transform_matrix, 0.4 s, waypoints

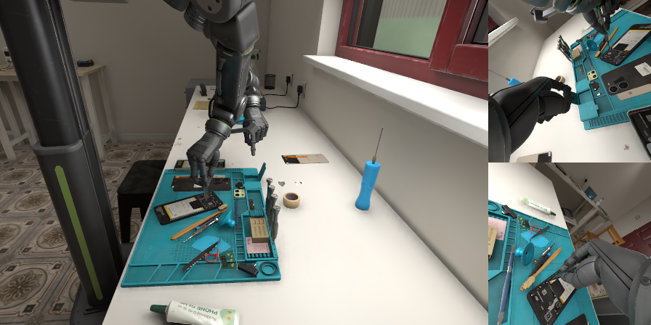R 258 -292 837, -7 -5 -100, -77 -63 9, 0, tips 12 33 104, 20 44 105, 5 47 105, -9 36 47, -18 35 43. L 421 -119 842, -6 0 -100, -13 99 1, 0, tips 28 -65 79, 24 -89 104, 5 -33 54, -8 -32 49, -18 -31 46. Base. Camera 189 -866 1180, 24 86 -45, 96 -26 2
right matrix: 0.629 -0.775 -0.069 0.258 -0.778 -0.626 -0.053 -0.292 -0.002 0.087 -0.996 0.837; gripper: 0.000; thumb: 0.012 0.033 0.104; index: 0.020 0.044 0.105; middle: 0.005 0.047 0.105; ring: -0.009 0.036 0.047; little: -0.018 0.035 0.043
left matrix: -0.990 -0.126 -0.057 0.421 -0.126 0.992 0.003 -0.119 0.056 0.010 -0.998 0.842; gripper: 0.000; thumb: 0.028 -0.065 0.079; index: 0.024 -0.089 0.104; middle: 0.005 -0.033 0.054; ring: -0.008 -0.032 0.049; little: -0.018 -0.031 0.046
base: 0.000 0.000 0.000

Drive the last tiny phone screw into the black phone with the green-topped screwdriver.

right matrix: 0.629 -0.775 -0.069 0.258 -0.778 -0.626 -0.054 -0.292 -0.001 0.087 -0.996 0.834; thumb: 0.012 0.039 0.102; index: 0.019 0.042 0.104; middle: 0.005 0.042 0.102; ring: -0.008 0.035 0.048
left matrix: -0.991 -0.125 -0.057 0.421 -0.125 0.992 0.004 -0.120 0.056 0.011 -0.998 0.842; index: 0.024 -0.092 0.102
base: 0.000 0.000 0.001
